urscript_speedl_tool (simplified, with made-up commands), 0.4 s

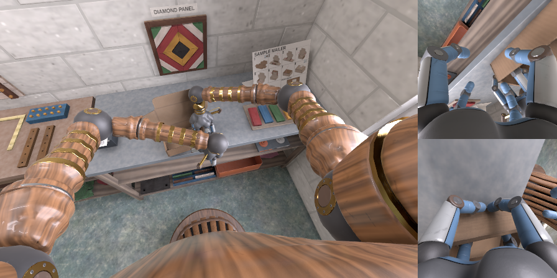R -26 857 527, 11 97 -21, -41 -15 -90, 21, tips 0 -18 171, 16 -2 171, 1 23 172, -19 2 170. L 1 806 418, -11 90 41, -97 -1 -23, 110, tips 0 65 179, 64 0 178, 0 -65 179, -68 -2 180. Base. Camera 1692, 0 86 50, 100 0 0

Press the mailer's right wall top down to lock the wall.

right: speedl(in_tool([-0.007, -0.005, -0.031, 0.09, -0.29, 0.00]), a=5)
right: rq_move(181)
right: set_thumb([0.000, -0.047, 0.013])
right: set_index([0.053, 0.003, 0.014])
right: set_middle([-0.003, 0.045, 0.012])
right: set_ring([-0.056, -0.002, 0.017])
left: speedl(in_tool([0.014, 0.013, -0.104, 0.00, 0.00, 0.00]), a=5)
left: rq_move(111)
left: set_thumb([0.000, 0.000, 0.000])
left: set_index([0.000, 0.000, 0.000])
left: set_middle([0.000, 0.000, 0.000])
left: set_ring([-0.026, 0.001, 0.005])
set_base([0.000, 0.000, 0.000])
